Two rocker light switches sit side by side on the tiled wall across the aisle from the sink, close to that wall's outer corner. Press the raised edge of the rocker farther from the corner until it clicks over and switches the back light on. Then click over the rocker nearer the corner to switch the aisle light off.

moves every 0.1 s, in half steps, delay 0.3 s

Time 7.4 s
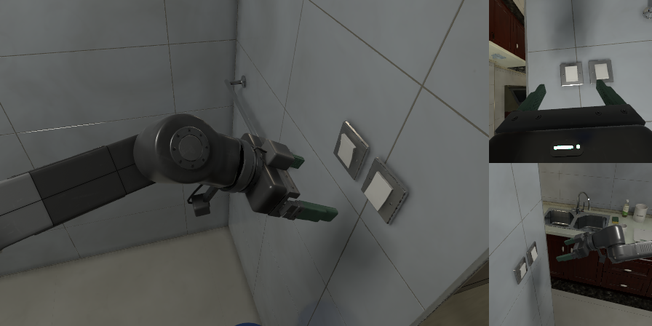C543 R531592337583550526470500595110e407553271

hold
hold
hold
hold
hold
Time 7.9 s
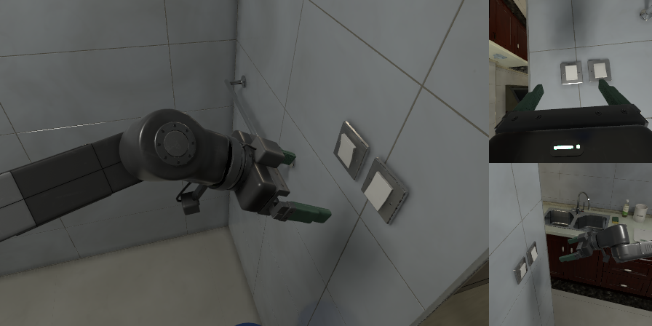C543 R529591336583550526470500595110e405552269

hold
hold
hold
hold
hold
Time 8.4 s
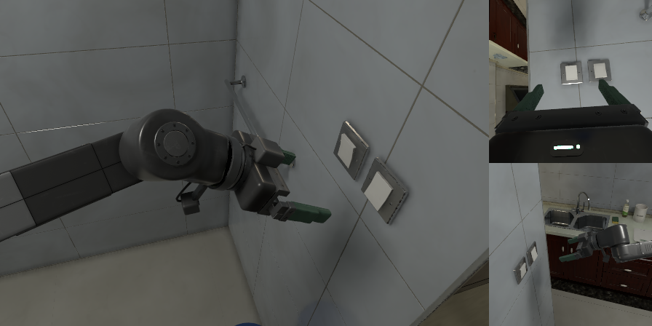C543 R529591336582550526470500595110e405552269

done
